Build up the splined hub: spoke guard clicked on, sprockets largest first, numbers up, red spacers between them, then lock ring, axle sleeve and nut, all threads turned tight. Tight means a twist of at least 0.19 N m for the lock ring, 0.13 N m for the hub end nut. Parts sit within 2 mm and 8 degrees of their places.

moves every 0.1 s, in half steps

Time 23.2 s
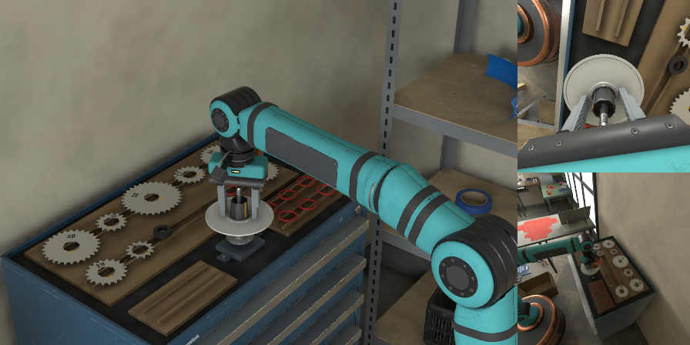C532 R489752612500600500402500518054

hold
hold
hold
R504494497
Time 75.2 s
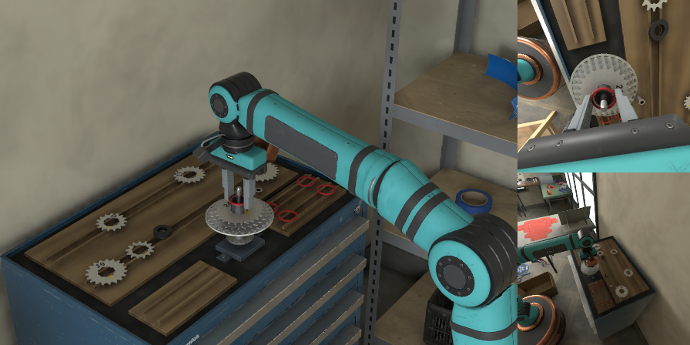C532 R489744612500600500422500563040

R500512497
R500512497
R500512497
R503512497
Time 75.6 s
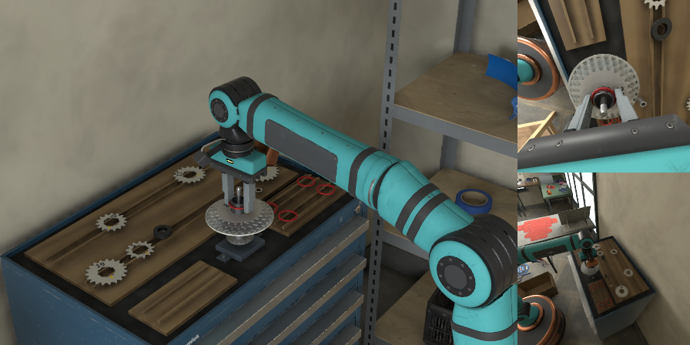C532 R489747612500600500422500563040

R503508497
R502504499
hold
R500500497500500500510
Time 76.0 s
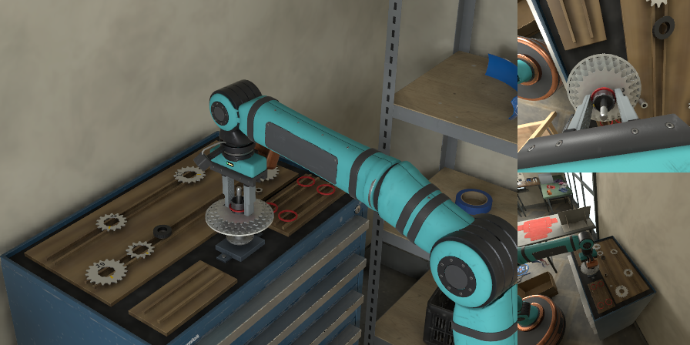C532 R489749613500600500422500563040

R500498497500500500507
hold
hold
hold
hold
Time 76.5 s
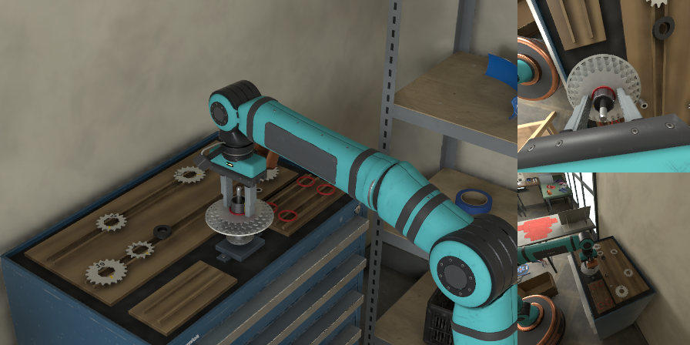C532 R489749612500600500422500563047

R503486497
R502474499
R503450507
R505436522501498502500
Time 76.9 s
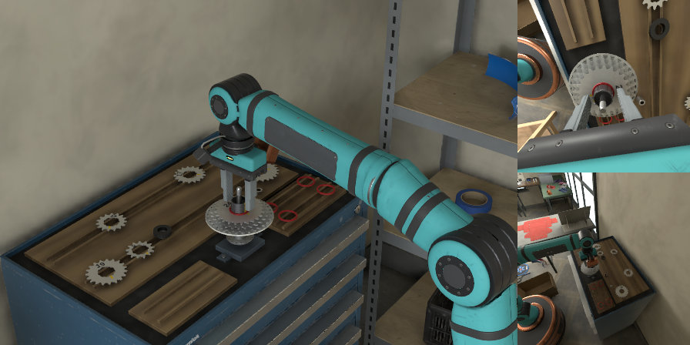C532 R489745613500600500422500563047

R510434551501496502500
R514446578500494500500
R518470608500494500500
R521496625500494500540
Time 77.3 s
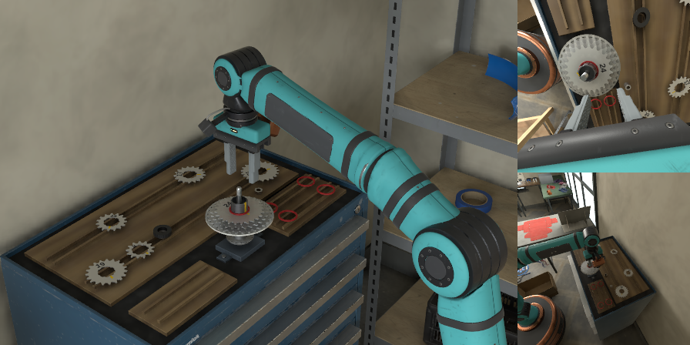C532 R491736627500600500420500560047

R522516631500494500540
R523530632502494499540
R521540631502494499525
R523548629502494499500
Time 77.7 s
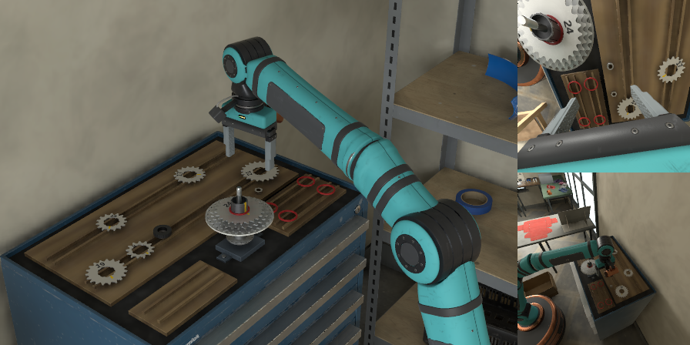C532 R494742649500600500418500557093

R520556625500494500500
R521560622501494502500
R520564615501492502500
R519564605
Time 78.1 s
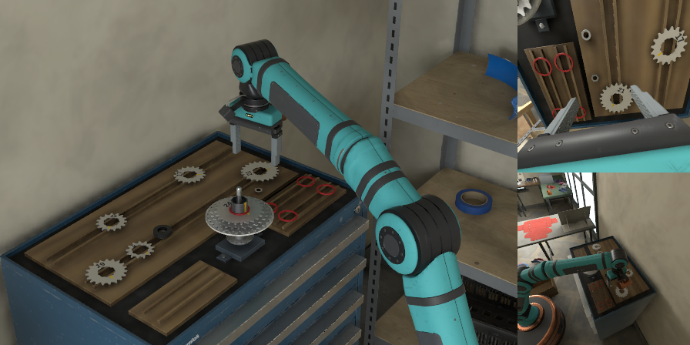C532 R497751667500600499416500554093

R516560587502494499500
R511556566502494499500
R508542540502494499500
R505530520
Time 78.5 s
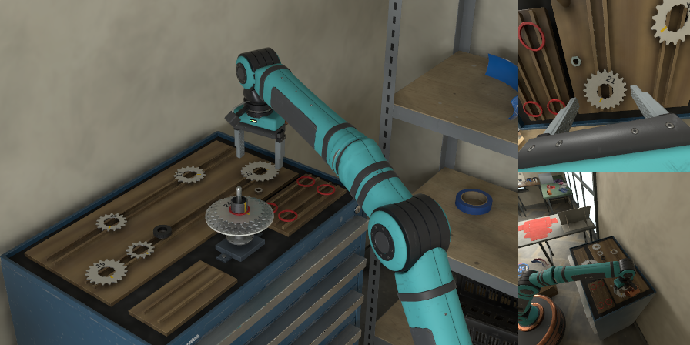C532 R499761680500600500414500551093

R503516505
hold
hold
hold
hold
